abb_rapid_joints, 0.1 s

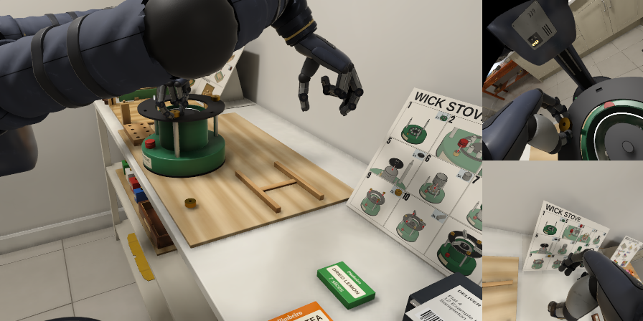R joints 117 50 -106 93 71 -87 80, 610 -330 261, 0 1 -100, 77 -64 0, 56, tips 15 11 124, 24 82 125, 6 82 126, -10 40 66, -21 39 60. L joints 94 11 -88 75 130 -103 -100, 441 -3 183, -1 1 -100, 99 16 -1, 18, tips 15 -30 124, 24 -63 126, 6 -63 125, -10 -43 56, -22 -42 51. Torso joints 631. Base. Camera 103 -832 479, 49 76 -43, 85 -53 2
T_ROB_R: MoveAbsJ [117.1,50.1,-106.4,93.2,71.1,-87.1,80.5], vmax, fine, tool0;
T_ROB_R: g_MoveTo 55.8;
T_ROB_R: Set_thumb [15.0,11.2,124.3];
T_ROB_R: Set_index [23.7,81.9,125.3];
T_ROB_R: Set_middle [6.1,82.2,125.5];
T_ROB_R: Set_ring [-9.7,40.4,66.2];
T_ROB_R: Set_little [-21.1,38.7,59.7];
T_ROB_L: MoveAbsJ [94.2,10.9,-88.1,75.2,130.1,-103.1,-100.3], vmax, fine, tool0;
T_ROB_L: g_MoveTo 18.2;
T_ROB_L: Set_thumb [15.0,-29.8,124.0];
T_ROB_L: Set_index [23.9,-63.2,125.7];
T_ROB_L: Set_middle [5.9,-62.7,124.9];
T_ROB_L: Set_ring [-10.4,-43.0,55.8];
T_ROB_L: Set_little [-22.2,-42.3,51.0];
Set_torso [630.8];
Set_base [0.0,0.0,0.0];

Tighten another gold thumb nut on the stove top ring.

T_ROB_R: MoveAbsJ [117.1,50.1,-106.3,93.2,71.1,-87.2,80.5], vmax, fine, tool0;
T_ROB_R: Set_thumb [15.0,11.0,124.3];
T_ROB_R: Set_index [23.6,82.1,125.3];
T_ROB_R: Set_middle [6.0,82.3,125.5];
T_ROB_R: Set_little [-20.8,38.6,59.8];
T_ROB_L: MoveAbsJ [94.2,11.1,-88.2,75.3,130.0,-103.1,-100.1], vmax, fine, tool0;
T_ROB_L: g_MoveTo 3.4;
T_ROB_L: Set_thumb [14.8,-33.6,123.0];
T_ROB_L: Set_index [23.9,-61.1,124.6];
T_ROB_L: Set_middle [5.9,-60.7,124.0];
T_ROB_L: Set_ring [-10.2,-42.4,55.9];
T_ROB_L: Set_little [-21.8,-42.3,51.1];
